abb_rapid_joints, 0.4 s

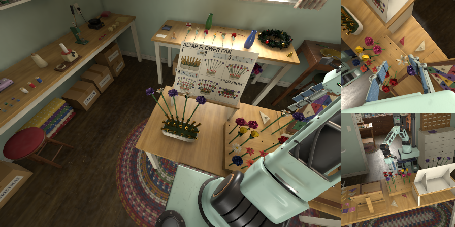R joints 30 38 -8 72 16 76 -104, 525 -280 337, 4 20 -98, 89 -44 -6, 71. Torso joints 443. Base. Camera -12 157 787, 54 18 -82, 32 -95 0
MoveAbsJ [29.6,38.4,-8.4,71.8,16.3,76.1,-104.5], vmax, fine, tool0;
g_MoveTo 70.6;
Set_torso [442.5];
Set_base [0.0,0.0,0.0];

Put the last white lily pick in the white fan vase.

MoveAbsJ [30.6,40.6,-8.3,70.1,16.3,75.2,-105.4], vmax, fine, tool0;
Set_base [-0.1,0.0,0.0];
